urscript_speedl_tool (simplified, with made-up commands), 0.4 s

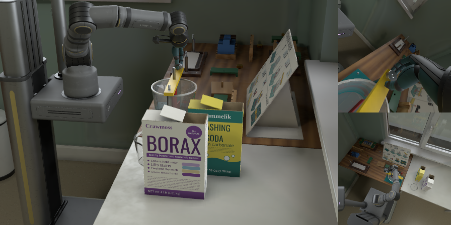R 24 644 1799, 1 100 0, 13 0 99, 30, tips 13 18 104, 17 61 106, 3 61 105. Base. Camera 821, -1 42 91, 100 1 0

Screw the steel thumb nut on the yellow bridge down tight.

speedl(in_tool([-0.001, -0.002, 0.001, 0.00, 0.02, -1.77]), a=5)
rq_move(160)
set_thumb([0.000, 0.000, 0.000])
set_index([0.000, 0.000, 0.000])
set_middle([0.000, 0.000, 0.000])
set_base([0.000, 0.000, 0.000])
